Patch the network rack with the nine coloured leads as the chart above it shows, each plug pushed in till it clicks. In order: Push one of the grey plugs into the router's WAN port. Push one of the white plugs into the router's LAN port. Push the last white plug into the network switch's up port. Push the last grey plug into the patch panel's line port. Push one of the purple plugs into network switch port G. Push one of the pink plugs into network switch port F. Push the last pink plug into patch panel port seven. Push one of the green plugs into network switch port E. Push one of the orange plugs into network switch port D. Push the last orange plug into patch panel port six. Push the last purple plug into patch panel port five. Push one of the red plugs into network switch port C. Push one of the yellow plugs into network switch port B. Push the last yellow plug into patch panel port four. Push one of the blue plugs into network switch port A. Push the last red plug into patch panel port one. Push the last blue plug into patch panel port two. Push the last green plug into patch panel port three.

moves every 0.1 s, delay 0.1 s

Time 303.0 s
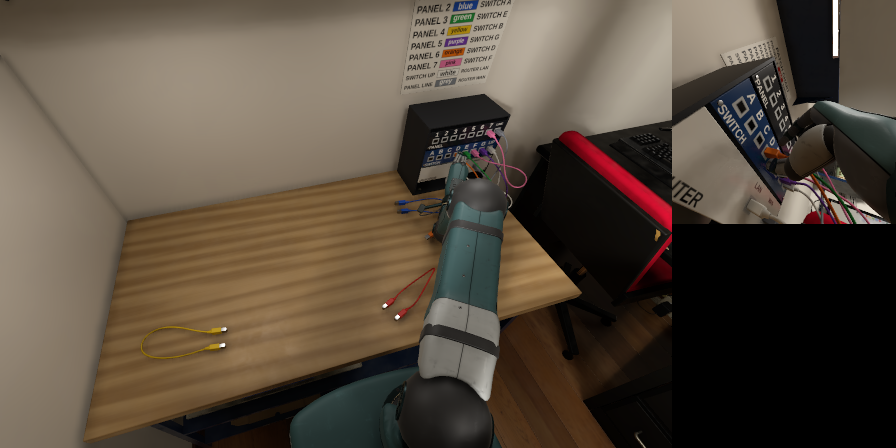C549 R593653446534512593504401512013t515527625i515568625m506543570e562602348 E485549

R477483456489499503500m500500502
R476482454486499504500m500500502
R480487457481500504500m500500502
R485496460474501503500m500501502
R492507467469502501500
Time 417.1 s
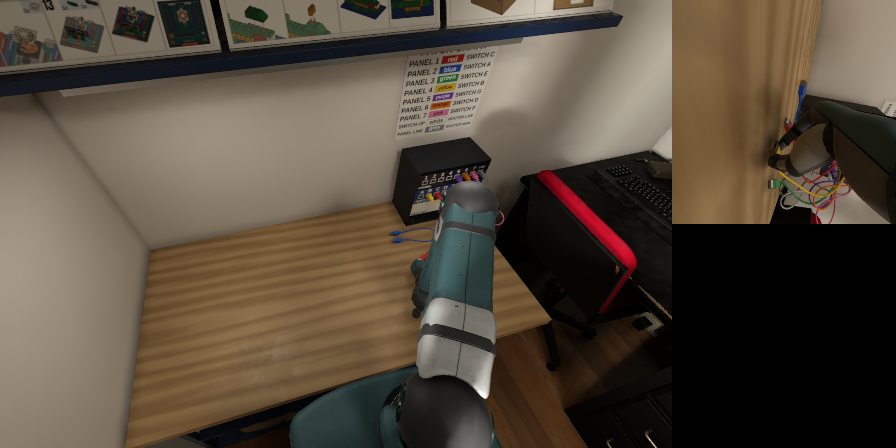C549 R581729395569562537453500588003t515532625i516558626m506543570e560605350 E485549

R502499501495507512500
R502498502493511517500
R502498503492514520500
R503499503493516521500
R503499503494518521500
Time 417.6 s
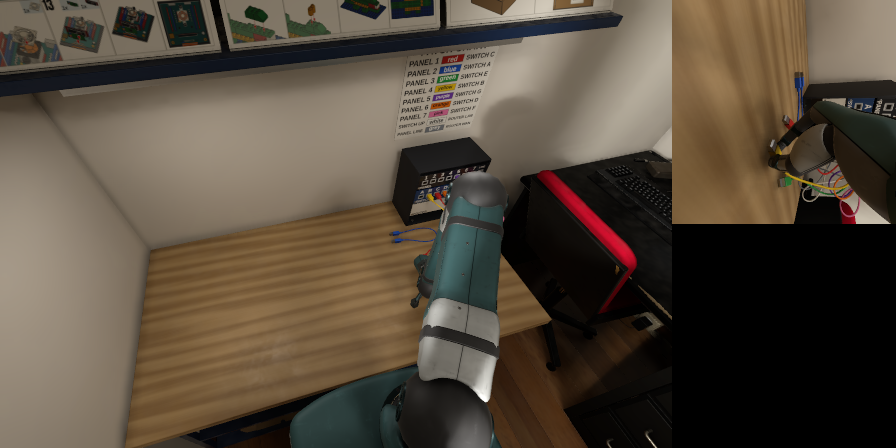C549 R581729395556581520467499595003t515532625i516558626m506543568e560597348 E485549

R503500502496519520500
R504501501498520519500
R504501501499521518500
R504502501500522518500
R504502500502523517500t502506498
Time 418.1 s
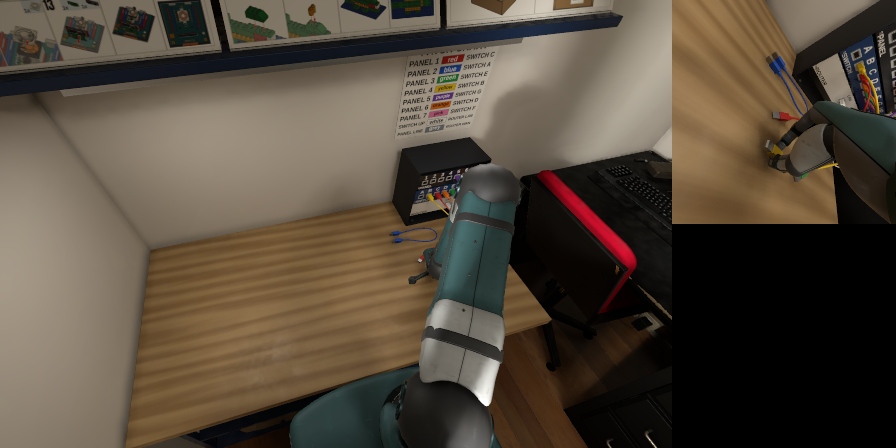C549 R581728395525597500504499600003t514532625i516557626m506543568e562592346 E485549

R504502499503523516500
R504502499505523515500
R504502498507523514500
R504502497508523514500
R503502497509523514500
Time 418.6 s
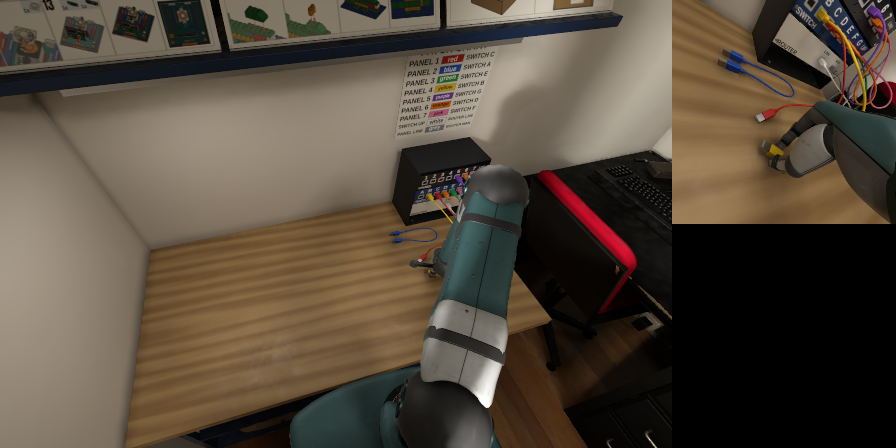C549 R582728395495600503546500589003t515532625i516557626m506543568e565591344 E485549

R502502497511522513500
R502503496512521513500
R502503496514521512500
R502504496516520512500
R501505496518519511500
